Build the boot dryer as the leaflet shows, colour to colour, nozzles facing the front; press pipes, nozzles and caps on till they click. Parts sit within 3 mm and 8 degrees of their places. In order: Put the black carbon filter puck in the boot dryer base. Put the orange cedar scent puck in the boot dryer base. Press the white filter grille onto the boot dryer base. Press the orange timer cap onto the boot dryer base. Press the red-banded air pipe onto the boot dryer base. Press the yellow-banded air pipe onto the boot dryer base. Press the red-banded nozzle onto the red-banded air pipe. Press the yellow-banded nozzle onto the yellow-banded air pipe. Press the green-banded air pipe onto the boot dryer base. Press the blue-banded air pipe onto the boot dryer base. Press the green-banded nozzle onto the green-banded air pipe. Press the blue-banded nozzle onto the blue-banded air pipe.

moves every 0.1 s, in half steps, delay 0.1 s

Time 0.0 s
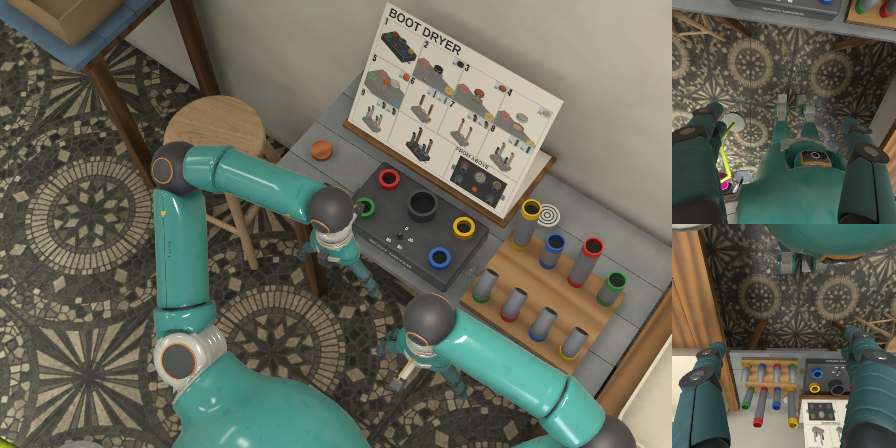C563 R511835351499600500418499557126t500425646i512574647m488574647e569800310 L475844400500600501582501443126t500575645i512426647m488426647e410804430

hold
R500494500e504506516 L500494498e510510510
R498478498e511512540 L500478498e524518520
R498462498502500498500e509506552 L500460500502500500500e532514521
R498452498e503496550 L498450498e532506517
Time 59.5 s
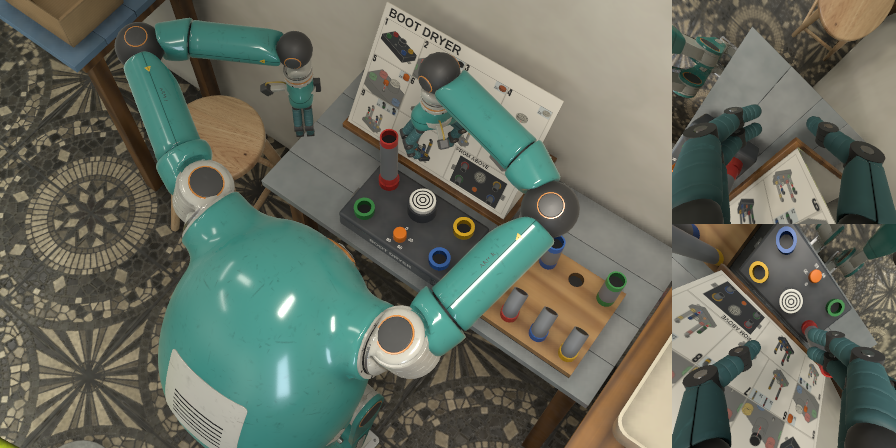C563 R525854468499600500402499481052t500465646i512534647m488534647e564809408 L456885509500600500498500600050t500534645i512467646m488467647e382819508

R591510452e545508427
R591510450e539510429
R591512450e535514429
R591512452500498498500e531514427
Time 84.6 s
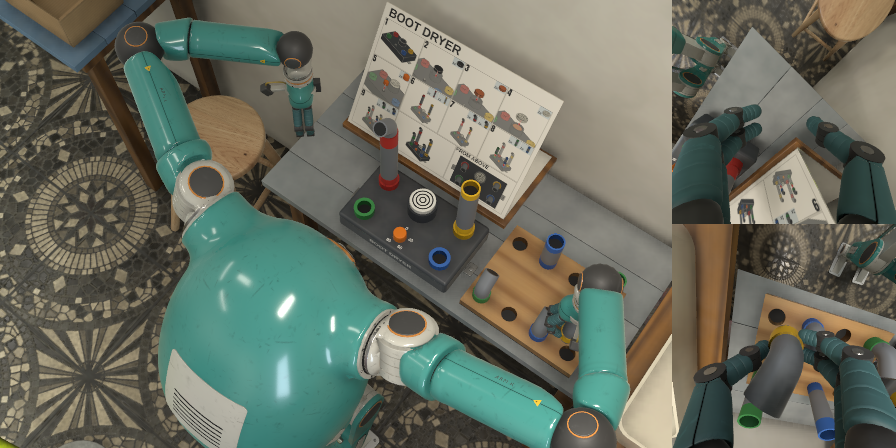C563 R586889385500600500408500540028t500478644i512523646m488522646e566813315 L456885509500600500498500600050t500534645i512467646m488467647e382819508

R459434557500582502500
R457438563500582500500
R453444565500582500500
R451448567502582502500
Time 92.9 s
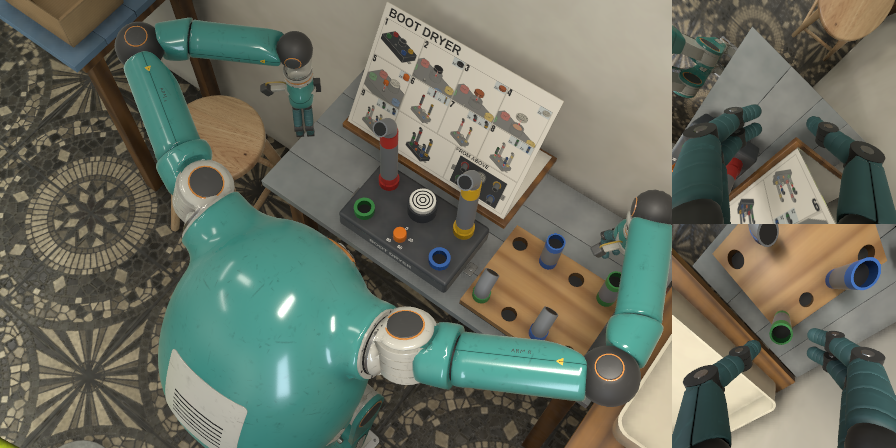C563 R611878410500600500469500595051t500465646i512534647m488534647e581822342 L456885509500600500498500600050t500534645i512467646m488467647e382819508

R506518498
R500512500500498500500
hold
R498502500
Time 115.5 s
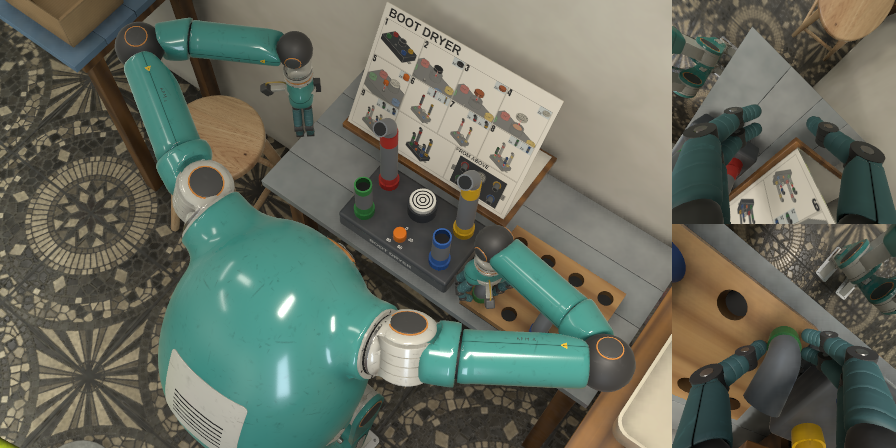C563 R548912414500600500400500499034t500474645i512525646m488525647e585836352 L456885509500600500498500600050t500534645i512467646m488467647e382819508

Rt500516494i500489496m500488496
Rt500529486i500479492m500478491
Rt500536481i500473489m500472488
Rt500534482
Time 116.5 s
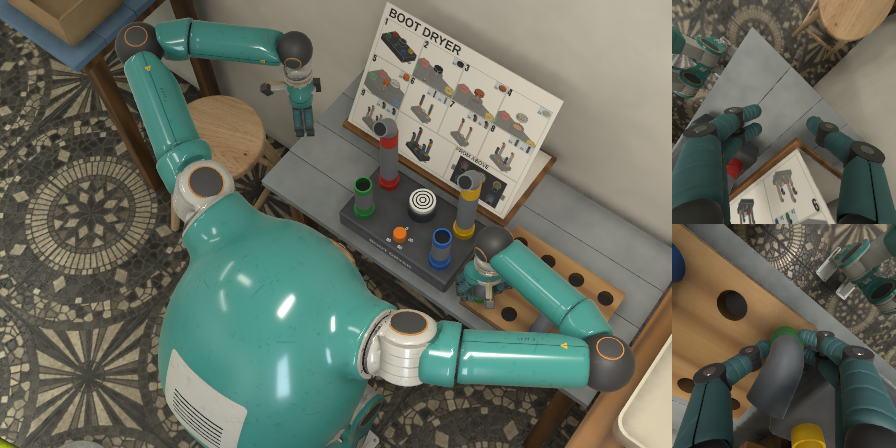C563 R548912414500600500400500499028t500478644i512523646m488523646e585836351 L456885509500600500498500600050t500534645i512467646m488467647e382819508

R498432500500532500500
R496414500500560500500
R492406502500576500500
R486404504500580502500
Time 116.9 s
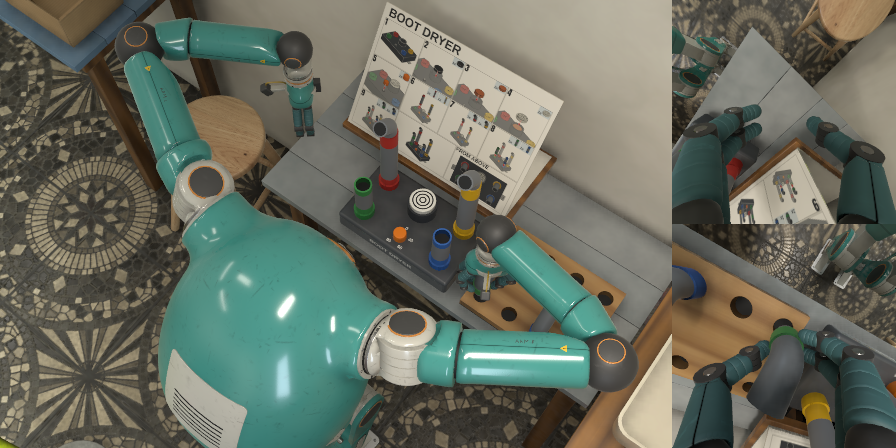C563 R548896414501600501404500529028t500478644i512523646m488523646e584828349 L456885509500600500498500600050t500534645i512467646m488467647e382819508

R476406508500582502500e496458516 Le500502500
R466408513500582502500e496460528
R454416519500582502500e495462550
R446426527500582502500
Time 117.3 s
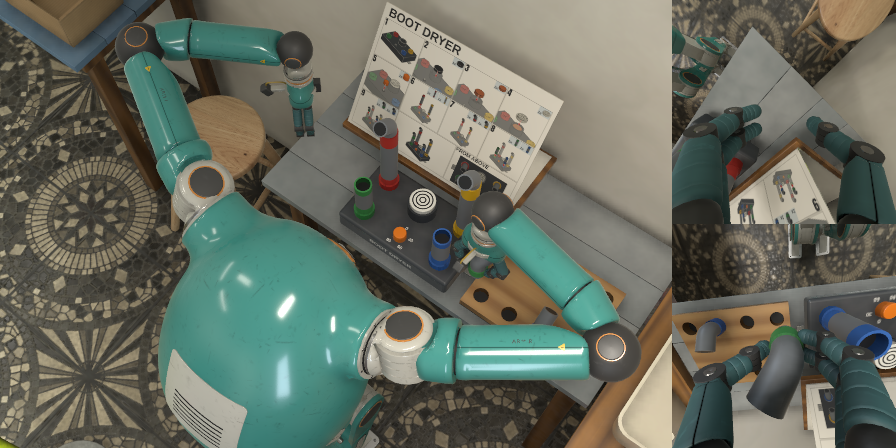C563 R543878416500600501432499573028t500478644i512523646m488523646e583821352 L456885509500600500498500600050t500534645i512467646m488467647e382819508

R437438537500582500500
R429450545500582500500
R425464553500582500500
R425476557500582502500e468460601
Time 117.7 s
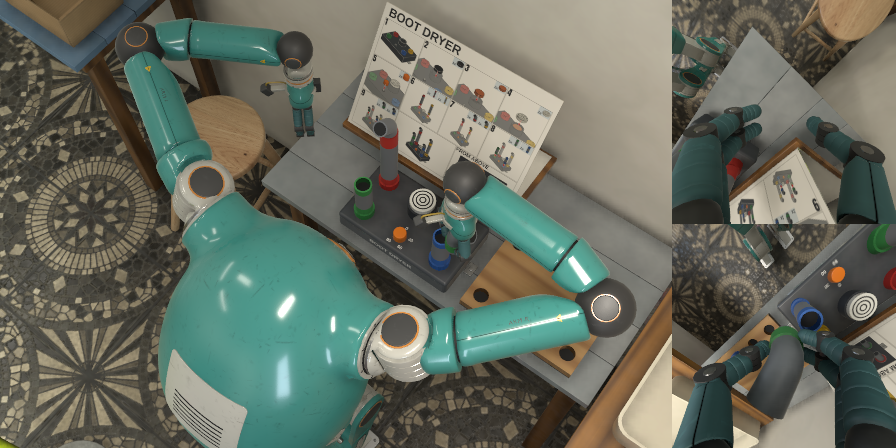C563 R529864423500600501485499599028t500478644i512523646m488523646e582814370 L456885509500600500498500600050t500534645i512467646m488467647e382819508

R425484563502584502500
R427490565502584500500
R429498569502582500500
R431502571502582500500
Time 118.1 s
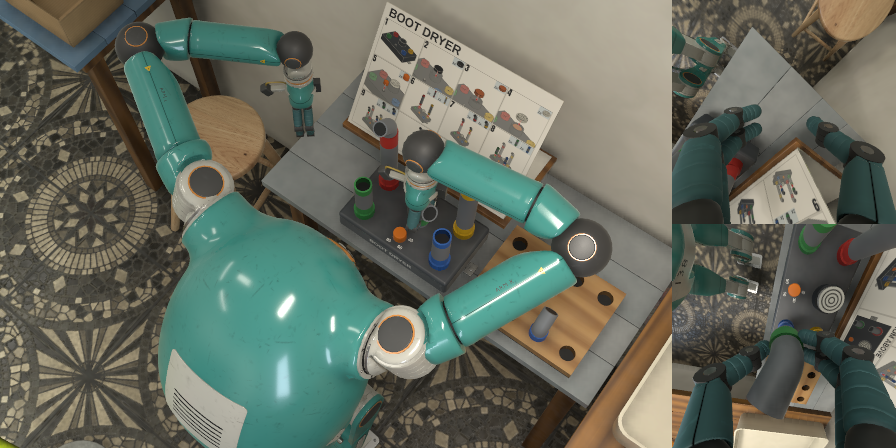C563 R513860436501600501545499590028t500478644i512523646m488523646e573806392 L456885509500600500498500600050t500534645i512467646m488467647e382819508

R431506571502582500500
R433508571502582500500
R433510569502580500500e431478563
R437514565502576498500
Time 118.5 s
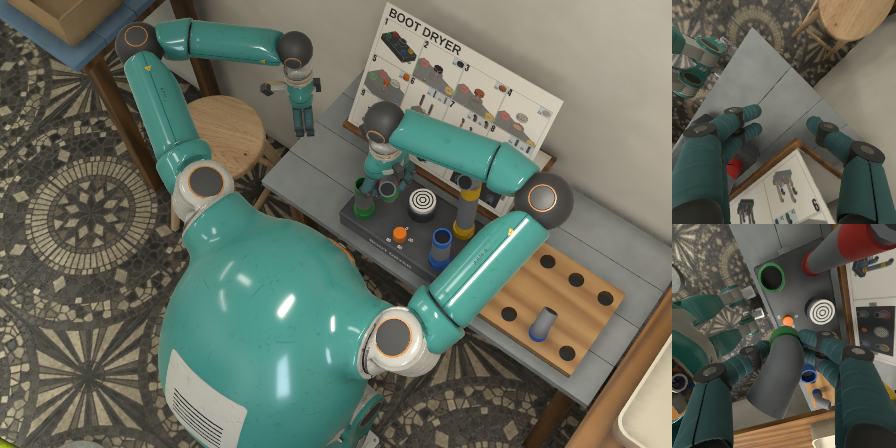C563 R498861452502600500588498548028t500478644i512523646m488523646e559801410 L456885509500600500498500600050t500534645i512467646m488467647e382819508

R451518549502560498500
R469520531502542500500
R486518514502522502500
R496516504
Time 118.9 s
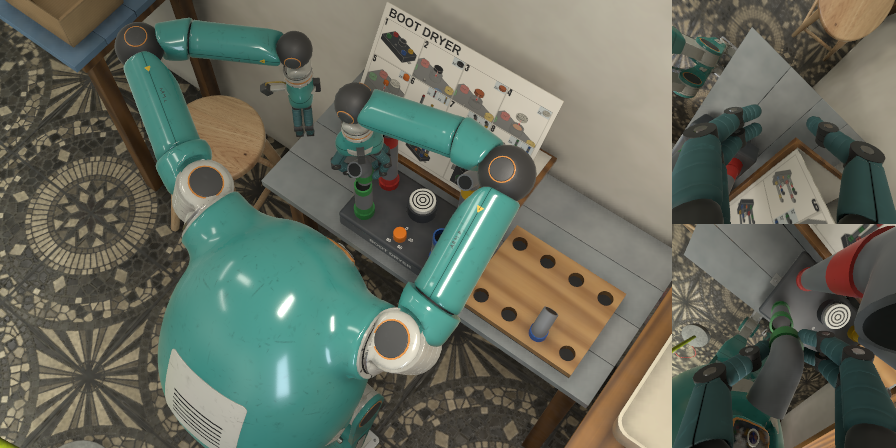C563 R487864462503600499600497505028t500478644i512523646m488523646e546799420 L456885509500600500498500600050t500534645i512467646m488467647e382819508

R500512500
R500508500
hold
hold
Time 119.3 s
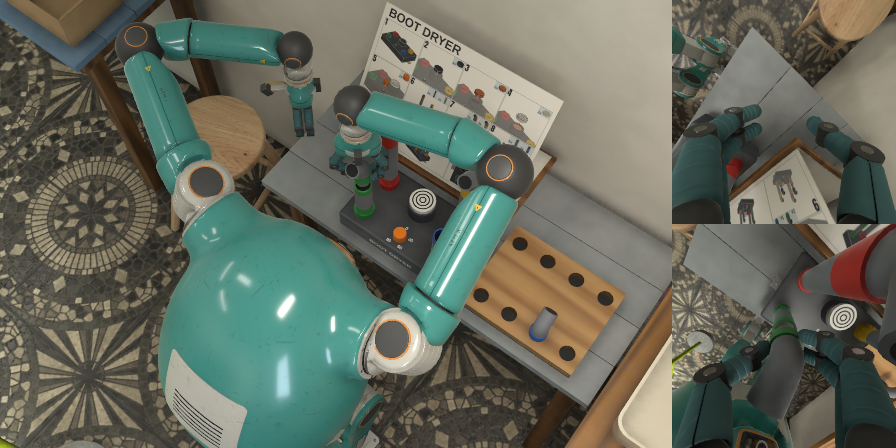C563 R487867463503600500600497502028t500478644i512523646m488523646e546800421 L456885509500600500498500600050t500534645i512467646m488467647e382819508

hold
R500506498502500500500
R500514498502498500500
R500518500
R500518500t500534483m500470487
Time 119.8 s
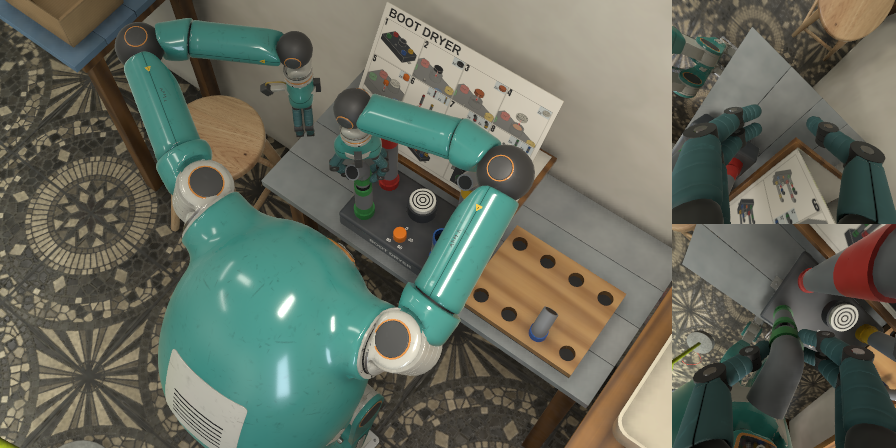C563 R487869463503600501600497503028t500478644i512523646m488523646e547801421 L456885509500600500498500600050t500534645i512467646m488467647e382819508

R500520500
R500524500
R500524500
R500524498
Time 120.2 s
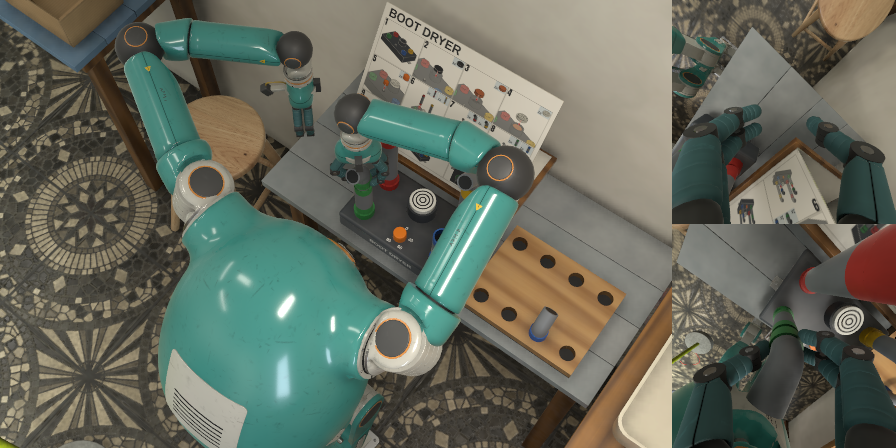C563 R487873463503600501600497503028t500478644i512523646m488523646e547803422 L456885509500600500498500600050t500534645i512467646m488467647e382819508

R500522500
R500526500500500502500
R500530500t500534482i500472489m500471489
R500532500
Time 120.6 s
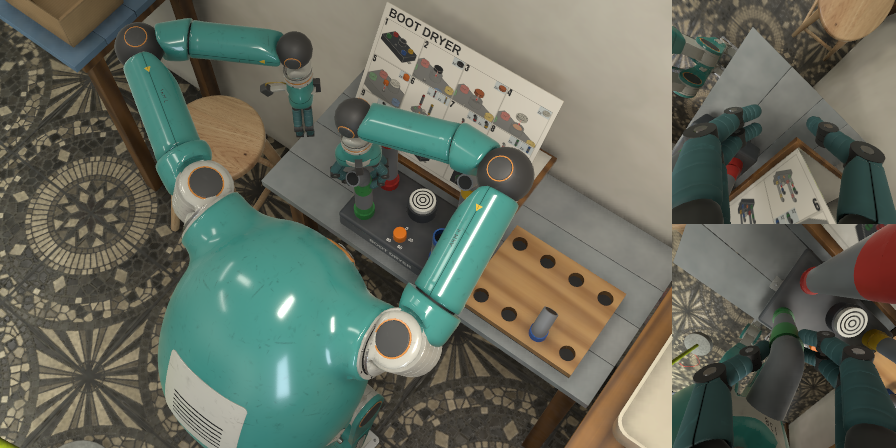C563 R487875463502600502600498503028t500478644i512523646m488523646e547804423 L456885509500600500498500600050t500534645i512467646m488467647e382819508

hold
R502532500
hold
hold
R502518500e498502502
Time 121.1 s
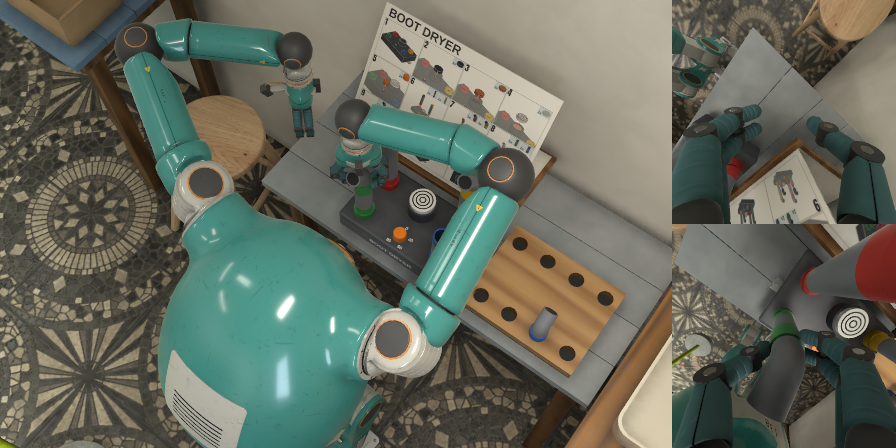C563 R487875463502600502600498503028t500479643i512523645m488523646e547805423 L456885509500600500498500600050t500534645i512467646m488467647e382819508

R502504500
R502500500498500500500
R500496500
R500496500
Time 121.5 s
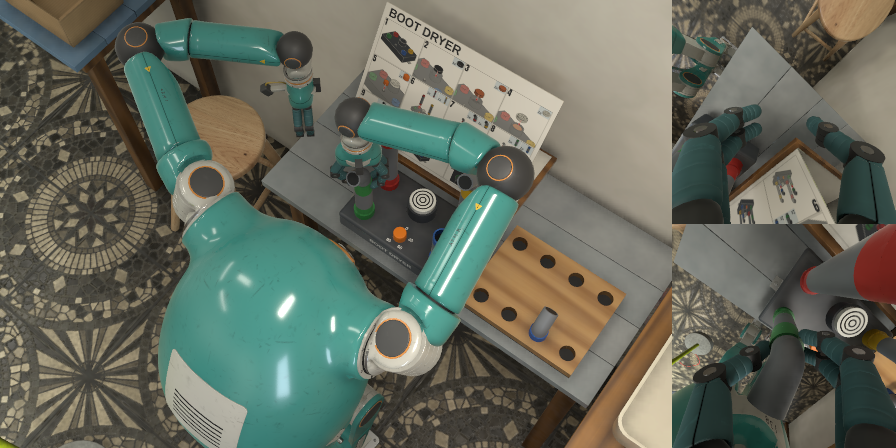C563 R487875463502600501600497503028t500478644i512523646m488523646e547803422 L456885509500600500498500600050t500534645i512467646m488467647e382820508

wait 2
Rt500518493i500485495m500484495
R500498500t500501500i500499500m500499500
Rt500499500i500501500m500501500
R498498502t500498500i500503500m500503500
R496498504t500497500i500503500m500503500
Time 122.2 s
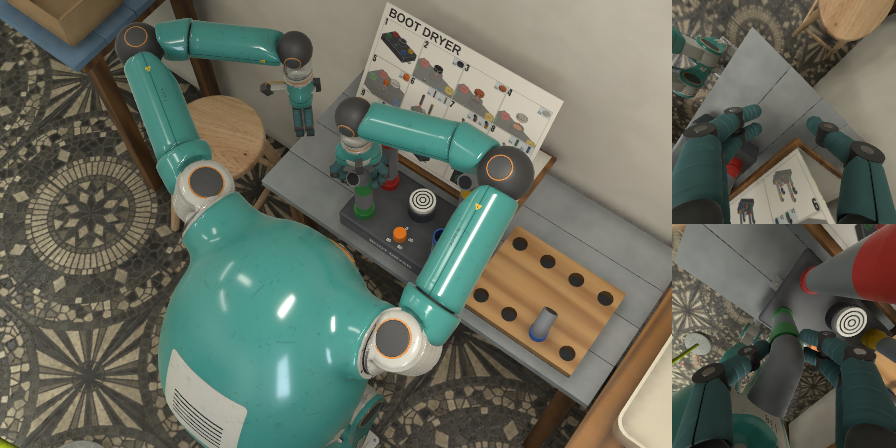C563 R487875463502600501600498503033t500476644i512525646m488525647e547803422 L456885509500600500498500600050t500534645i512467646m488467647e382819508

R494498504t500492500i500508500m500508500
Rt500487500i500511500m500513499
Rt500489501m500513499
R500502500m500506500
